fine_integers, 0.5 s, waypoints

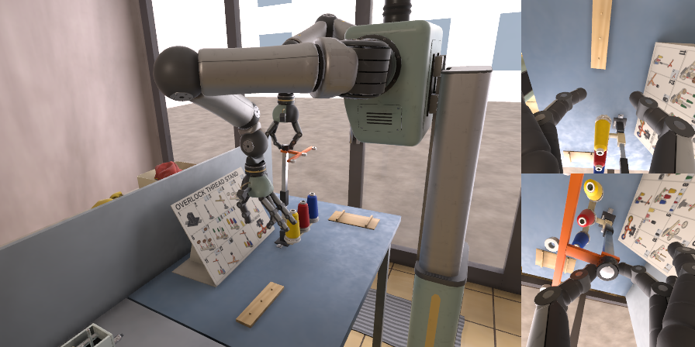R 422 -99 397, 5 -1 -100, 91 42 4, 22, tips 0 -21 145, 23 78 145, 0 18 146, -23 84 143. L 357 201 246, 0 0 -100, 100 1 0, 54, tips 0 37 145, 23 -102 129, 0 -35 147, -23 -103 129. Base. Camera -131 943 701, 51 -80 -33, -85 -52 -5
42196,-9920,39665,16646,26096,274,2194,0,-2150,14469,2303,7776,14451,0,1814,14637,-2303,8373,14288,35690,20129,24641,-22101,-22239,-9,5385,0,3666,14463,2303,-10234,12935,0,-3489,14654,-2303,-10252,12931,0,0,0

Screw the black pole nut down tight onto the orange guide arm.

42169,-9878,39648,12765,28145,266,2500,0,-2345,14479,2303,7783,14444,0,1925,14644,-2303,8348,14303,35688,20134,24645,-22104,-22242,1,5445,0,3703,14466,2303,-10259,12979,0,-3505,14659,-2303,-10306,12898,19,-2,0
